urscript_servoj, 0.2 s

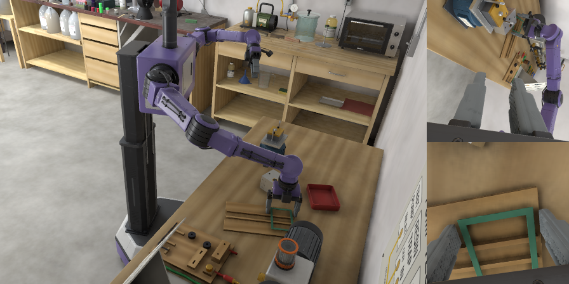R joints 79 47 78 61 70 81 -102, 592 -392 24, 0 0 -100, 100 6 0, 94. L joints 154 93 36 128 113 69 24, 415 200 331, 19 -80 -57, 15 -55 82, 30. Torso joints 787. Base. Camera 451 -1417 934, -11 84 -53, 98 17 6
servoj([1.3762, 0.8274, 1.3572, 1.0733, 1.2183, 1.4123, -1.7857]) # right
rq_move(1) # right
servoj([2.6917, 1.6293, 0.6250, 2.2262, 1.9721, 1.2068, 0.4121]) # left
rq_move(173) # left
set_torso([0.787])
set_base([0.000, 0.000, 0.0000])

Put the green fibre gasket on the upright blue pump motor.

servoj([1.3768, 0.8251, 1.3573, 1.0692, 1.2192, 1.4140, -1.7883]) # right
rq_move(44) # right
set_base([0.000, 0.000, -0.0001])
